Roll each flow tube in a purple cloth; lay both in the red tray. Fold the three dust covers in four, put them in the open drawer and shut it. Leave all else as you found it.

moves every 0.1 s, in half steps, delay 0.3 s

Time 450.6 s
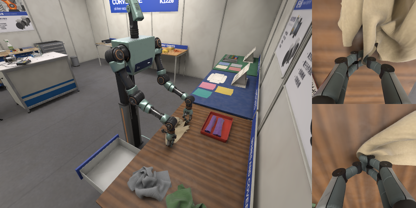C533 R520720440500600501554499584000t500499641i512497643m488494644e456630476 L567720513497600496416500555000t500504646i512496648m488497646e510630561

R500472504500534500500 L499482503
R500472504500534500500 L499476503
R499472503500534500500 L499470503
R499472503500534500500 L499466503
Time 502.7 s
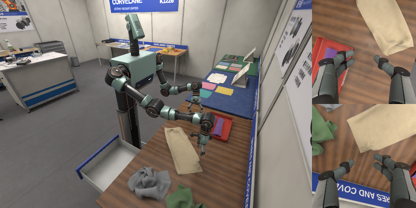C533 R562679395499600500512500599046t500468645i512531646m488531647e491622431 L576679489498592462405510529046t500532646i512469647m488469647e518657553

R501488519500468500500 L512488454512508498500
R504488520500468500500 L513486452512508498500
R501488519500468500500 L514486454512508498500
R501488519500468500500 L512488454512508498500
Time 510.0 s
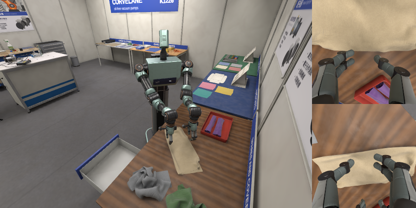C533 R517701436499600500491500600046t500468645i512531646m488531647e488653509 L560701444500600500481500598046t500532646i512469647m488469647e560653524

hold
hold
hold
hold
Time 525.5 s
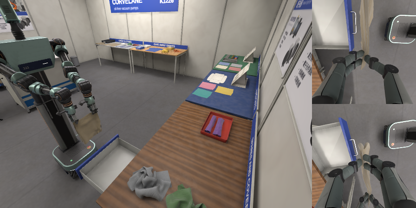C533 R344664449500600502423499564000t500488645i512505646m488505647e269598476 L365664479501600500418501558000t500509644i512493647m488490647e310600538

hold
hold
hold
hold
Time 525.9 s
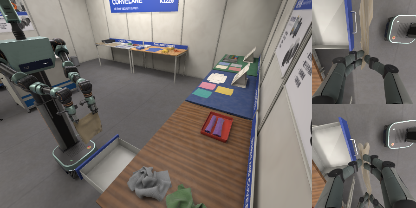C533 R344664449500600502423499564000t500488645i512505646m488505647e269598477 L365664479501600500418501558000t500509644i512493647m488490647e310600538

R496498501 L497498503
R496506501e504500494 L497506503e506502498
R496518501e504514494 L497518503e506514498
R496530501e503526497 L497530503e506526500
R496538501e502532495 L499538503e506532500
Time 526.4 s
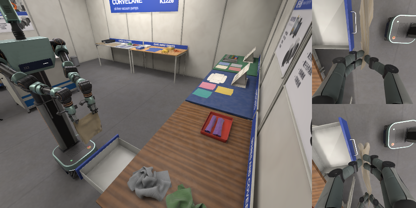C533 R344664449500600502423499564000t500488645i512505646m488505647e269598477 L365664479501600500418501558000t500509644i512493647m488490647e310600538

R496548501e504534494 L499548503e508534499
R496550501e504534494 L499550503e508534499
R496542501e504534494 L497542503e506536498
R496540501e502534495 L497540503e506536498
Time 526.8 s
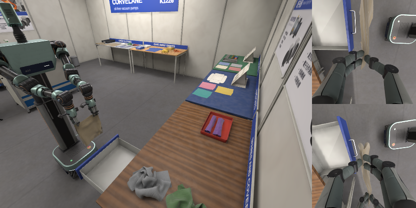C533 R344671449500600502423499564000t500488645i512505646m488505647e269604477 L365671479501600500418501558000t500509644i512493647m488490647e310606538

R494540502e502536495 L495540504e506536498
R494538502e502534495 L497538503e506534498
R494538502e502534495 L497538503e506534498
R496536501e502534495 L497536503e506534498
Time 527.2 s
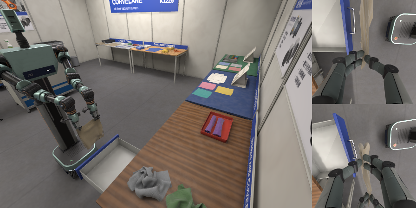C533 R344682449500600502423499564000t500488645i512505646m488505647e269614476 L365682479501600500418501558000t500509644i512493647m488490647e311616538

R496534501e503534497 L497536503e506534498
R496536501e504532494 L497538503e506532498
R496538501e502532495 L497536503e506532498
R496536501e502532495 L497534503e506532498
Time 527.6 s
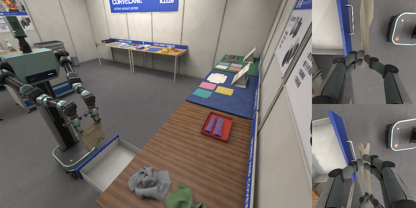C533 R344691449500600502423498564000t500488645i512505646m488505647e269623476 L365691479501600500418501558000t500509644i512493647m488490647e311625538

R496534501e502532495 L497536503e506532498
R496536501e502534495 L497538503e506532498
R496532501e503534497 L499532503e506534498
R496524501e501536497 L499522503e504534499
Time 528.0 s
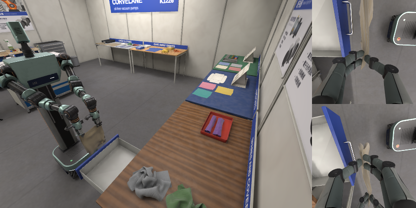C533 R344700449500600502423499564000t500488645i512505646m488505647e269632476 L365700479501600500418501558000t500509644i512493647m488490647e311634538

R496512501e501520497 L497510503e504520499
hold
hold
hold
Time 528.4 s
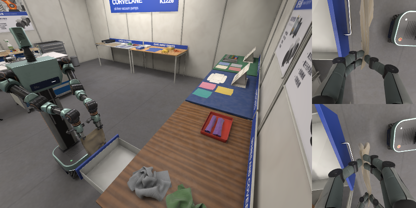C533 R344707449500600502423499564000t500488645i512505646m488505647e269641477 L365707479501600500418501558000t500509644i512493647m488490647e311643538

hold
hold
hold
hold
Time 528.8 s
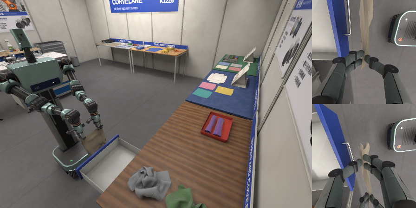C533 R344707449500600502423499564000t500488645i512505646m488505647e269642477 L365708479501600500418501558000t500509644i512493647m488490647e310644538

hold
hold
hold
hold
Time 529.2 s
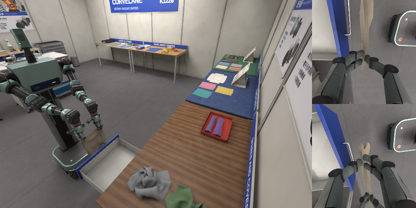C533 R344708449500600502423499564000t500488645i512505646m488505647e269642477 L365708479501600500418501558000t500509644i512493647m488490647e310644538

B502500500
B509500500
B520500500
R499500498 B531500500
B540500500
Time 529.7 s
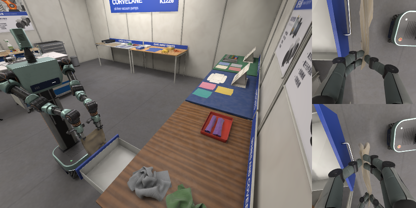C533 R344707449500600502423499564000t500488645i512505646m488505647e269642476 L365708479501600500418501558000t500509644i512493647m488490647e311644538

B547500500
B551500500
B553500500
B551500500
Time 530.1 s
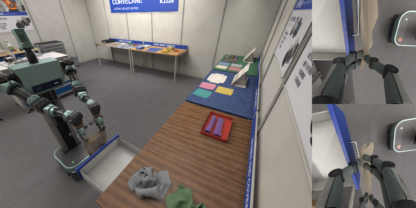C533 R354707443500600502423499564000t500488645i512505646m488505647e280641469 L375708472501600500418501558000t500509644i512493647m488490647e321643531

B548500500
B542500500
L495496504 B534500500
B524500500
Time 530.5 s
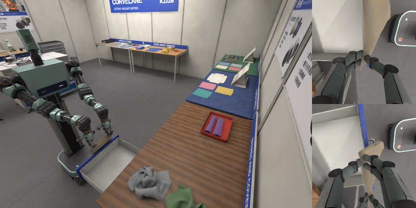C533 R373708429500600502423498564000t500488645i512505646m488505647e298642456 L395708459501600500418501558000t500509644i512493647m488490647e340644518

B514500500
hold
hold
hold
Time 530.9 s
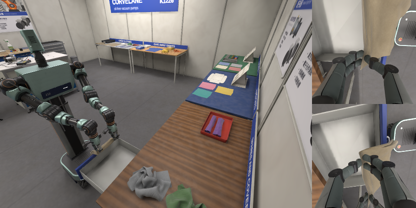C533 R387708420500600503423498564000t500488645i512505646m488505647e311642448 L408708450501600500418501558000t500509644i512493647m488490647e352644509

hold
hold
hold
hold
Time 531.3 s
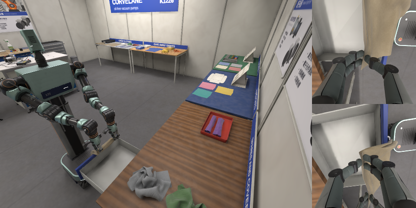C533 R386707420500600502423499564000t500488645i512505646m488505647e312642447 L408707450501600500418501558000t500509644i512493647m488490647e353644509

hold
hold
hold
hold
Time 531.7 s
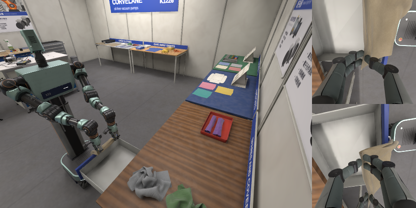C533 R387708420500600502423498564000t500488645i512505646m488505647e312642447 L409708450501600500418501558000t500509644i512493647m488490647e354644509

hold
hold
R496500501 L497500503
R496510501e503506497 L497510503e506508498
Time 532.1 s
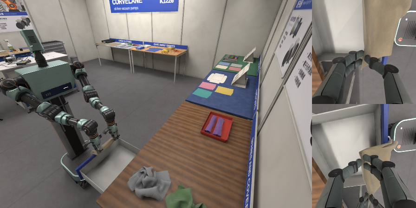C533 R387708420500600502423499564000t500488645i512505646m488505647e312642447 L408708450501600500418501558000t500509644i512493647m488490647e354644509

R496524501e503522497 L497524503e506522498
R496536501e502532495 L499536503e506532498
R498544501e504532494 L498544501e506532500
R496548501e504534494 L499548503e506534500
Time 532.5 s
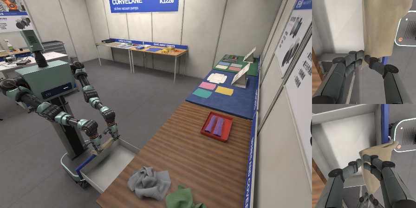C533 R387709420500600502423499564000t500488645i512505646m488505647e312643447 L408709450501600500418501558000t500509644i512493647m488490647e354645509

R496542501e502534495 L499542503e506534500
R496540501e502534495 L497540503e506534498
R496536501e502534495 L497536503e504536499
R496536501e503536497 L497536503e504536499
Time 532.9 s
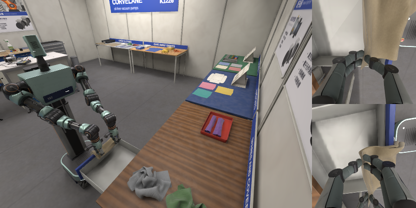C533 R387719420500600502423498564000t500488645i512505646m488505647e312651447 L408719450501600500418501558000t500509644i512493647m488490647e354653509

R496538501e503534497 L496538501e504534499
R496540501e502534495 L497540503e506534498
R496536501e502534495 L499536503e506534498
R496536501e503536497 L499536503e504534499
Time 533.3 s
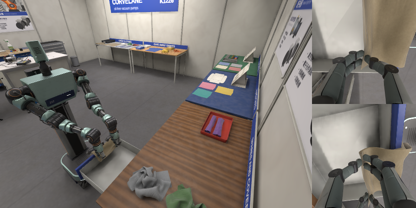C533 R387728420500600502423499564000t500488645i512505646m488505647e312660447 L408728450501600500418501558000t500509644i512493647m488490647e354662509

R496536501e503534497 L497536503e504536499
R496536501e502534495 L497536503e504534499
R496532501e503532497 L498532501e504532499
R496524501e501536497 L498524501e504534499
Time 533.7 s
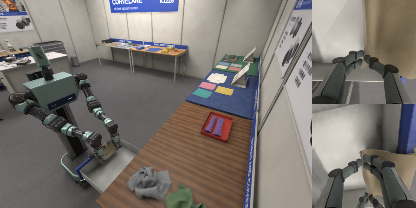C533 R387737420500600502423499564000t500488645i512505646m488505647e312669447 L408737450501600500418501558000t500509644i512493647m488490647e354671509

R497512499e501522497 L497512503e502522499
L497502503
R496496501
hold
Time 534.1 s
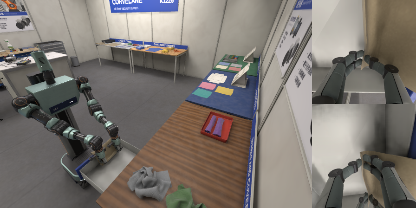C533 R387744420500600502423498564000t500488645i512505646m488505647e312678447 L408745450501600500418501558000t500509644i512493647m488490647e354680509

hold
hold
R498498501
hold
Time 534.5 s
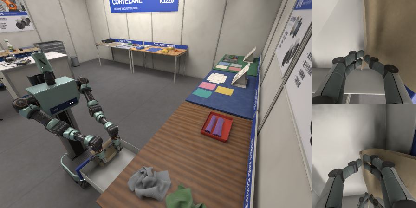C533 R387745420500600502423499564000t500488645i512505646m488505647e312680447 L408745450501600500418501558000t500509644i512493647m488490647e354681509

hold
hold
hold
hold
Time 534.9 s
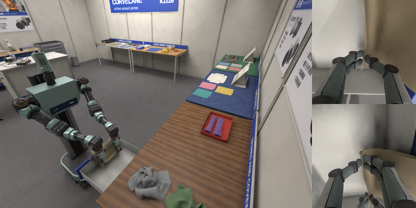C533 R387745420500600502423499564000t500488645i512505646m488505647e312679447 L408745450501600500418501558000t500509644i512493647m488490647e354681509

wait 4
R496502501 L499502503
R496516501e503512497 L499516503e504512499
R496530501e503528497 L499528503e504530499
R498532501e503532497 L497532503e504534499
R498520501e503520497 L498522501e504522499
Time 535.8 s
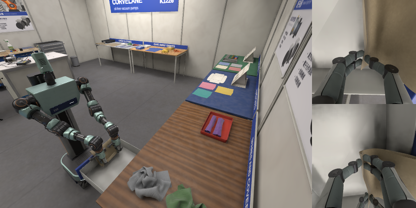C533 R387745420500600502423499564000t500488645i512505646m488505647e312679447 L408746450501600500418501558000t500509644i512493647m488490647e354681509

hold
R496498501
hold
hold
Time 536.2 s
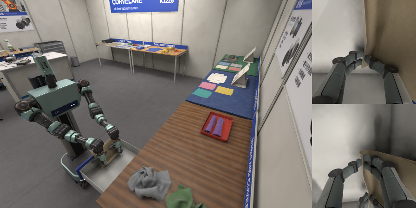C533 R387752420500600502423498564000t500488645i512505646m488505647e312686447 L408752450501600500418501558000t500509644i512493647m488490647e354688509

hold
hold
B505500500
B518500500
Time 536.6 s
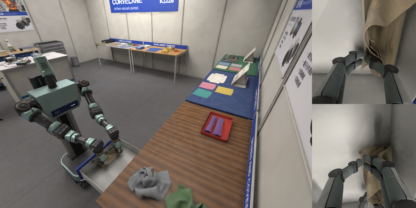C533 R387752420500600502423499564000t500488645i512505646m488505647e312686447 L408752450501600500418501558000t500509644i512493647m488490647e354688509

B532500500
B541500500
B543500499
B539500499
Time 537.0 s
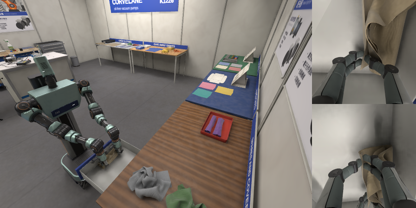C533 R389751419501600502423499564000t500488645i512505646m488505647e315686445 L410751448501600499418502558000t500509644i512493647m488490647e356688507

B528500500
B513500500
hold
hold
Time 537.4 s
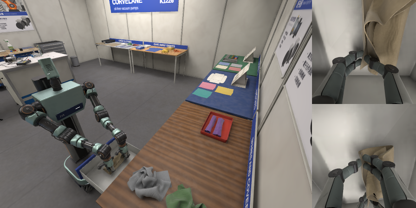C533 R405753407500600503423498564000t500488645i512505646m488505647e330686435 L426753437501600500419501558000t500509644i512493647m488490647e371688496

hold
hold
hold
hold
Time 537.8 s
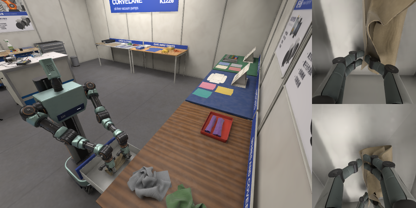C533 R407752406500600502423499564000t500488645i512505646m488505647e332687433 L428752436501600500419501558000t500509644i512493647m488490647e373688495

hold
hold
hold
R507478495498500494500 L507478495496500495500
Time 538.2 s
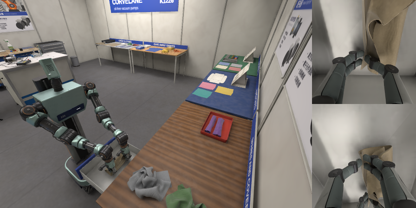C533 R407752406500600502423498564000t500488645i512505646m488505647e332686433 L428752435501600500419501558000t500509644i512493647m488490647e374688495

R516458487496500489500 L517458489491500493500
R518450486495500487500 L519450488490500491500
R518450486495500487500 L520450490489500489500
R518454486495500487500 L519452488489500489500
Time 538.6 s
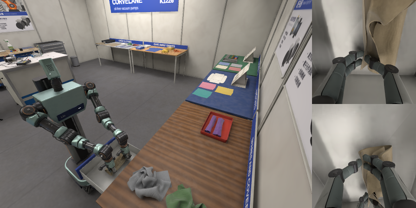C533 R408750405502600502423500564000t500488645i512505646m488505647e332687433 L429751435502600498419503558000t500509644i512493647m488490647e374688495

R520452486495502487500 L519452488490498491500
R518452486495502487500 L519452488490498491500
R518452486494500485500 L521450488489500489500
R518452486495500487500 L521450488489500489500
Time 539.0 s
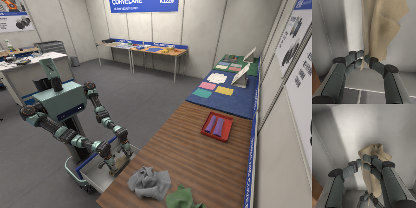C533 R413740402512599498424510564000t500488645i512505646m488505647e332687434 L434740432510599490419514557000t500508644i512493647m488490647e373689495

R518456486496500489500 L517456489490500491500
R512470491496500491500 L510472494
L502490499
R498498501
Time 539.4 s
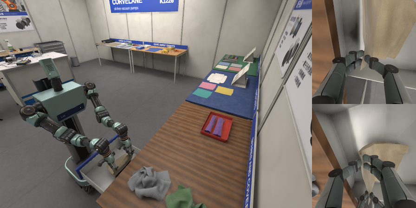C533 R417730399521598494426520564000t500488645i512505646m488505647e333686433 L439730428517597483420524555000t500508644i512493647m488490647e374688494

hold
hold
B495500500
B482500500
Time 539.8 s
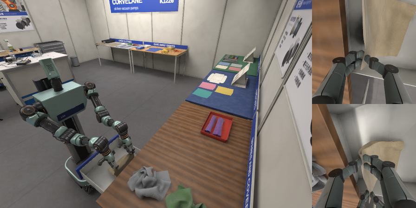C533 R419727397525597493426524563000t500488645i512505646m488505647e333686433 L441727427519596480421527555000t500508644i512493647m488490647e374687494

B466500500
B455500501
B453500501
B461500500
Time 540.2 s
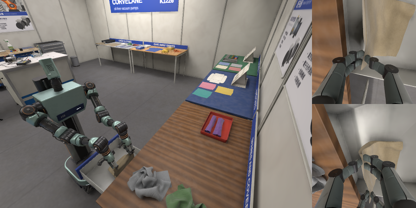C533 R418728398525597493426523563000t500488645i512505646m488505647e330686435 L439728428518596481420526555000t500508644i512493647m488490647e372687496

B476500500
hold
hold
hold
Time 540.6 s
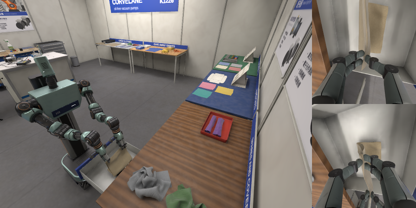C533 R400725411526596492426525563000t500488645i512505646m488505647e314686446 L421725441519596480421527554000t500508644i512493647m488490647e356687507

L497494503
hold
L493494505499500498500
hold
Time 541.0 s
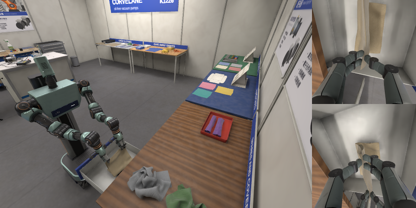C533 R401728411525597493426523563000t500488645i512505646m488505647e313685446 L422728441518596481420526555000t500508644i512493647m488490647e355687508

hold
hold
hold
hold
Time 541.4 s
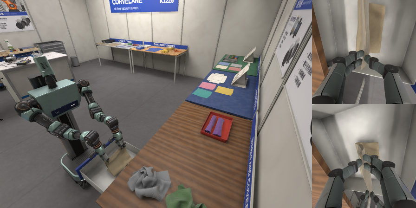C533 R400726411525596493426524563000t500488645i512505646m488505647e313686447 L421727441519596480421527554000t500508644i512493647m488490647e354687508

hold
R509484495496500495500 L509484495496500495500
R518472486493502488500 L518472486493500488500
R523466482492502486500 L524464484490498487500
